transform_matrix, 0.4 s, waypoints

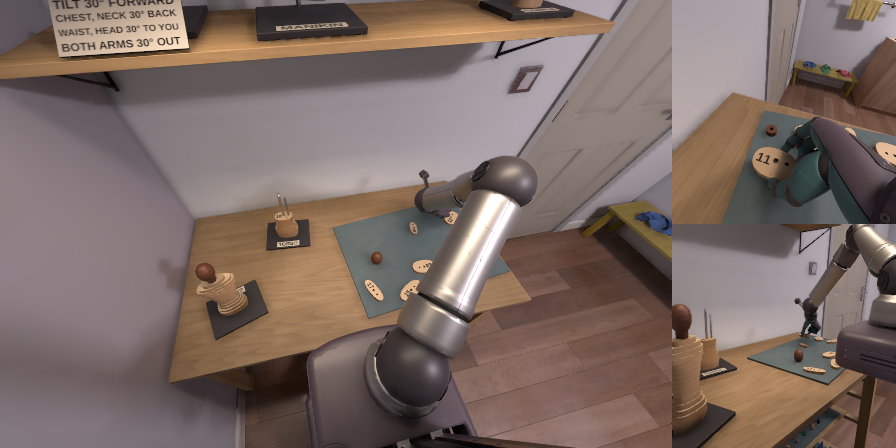R 595 -384 51, 45 -3 -89, -7 -100 0, 24, tips 15 20 124, 15 74 125, 6 44 66, -10 40 59, -21 40 54. Base. Camera 16 136 806, 61 -13 -79, -21 -98 0
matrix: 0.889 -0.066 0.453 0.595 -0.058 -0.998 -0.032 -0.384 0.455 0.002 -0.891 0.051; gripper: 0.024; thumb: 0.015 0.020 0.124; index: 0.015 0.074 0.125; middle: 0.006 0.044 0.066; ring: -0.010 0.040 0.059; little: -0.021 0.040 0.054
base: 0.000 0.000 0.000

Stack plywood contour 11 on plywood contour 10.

matrix: 0.889 -0.066 0.454 0.596 -0.058 -0.998 -0.032 -0.384 0.455 0.002 -0.891 0.054; gripper: 0.009; thumb: 0.016 0.028 0.123; index: 0.016 0.066 0.124; middle: 0.006 0.044 0.064; ring: -0.010 0.042 0.057; little: -0.021 0.041 0.052
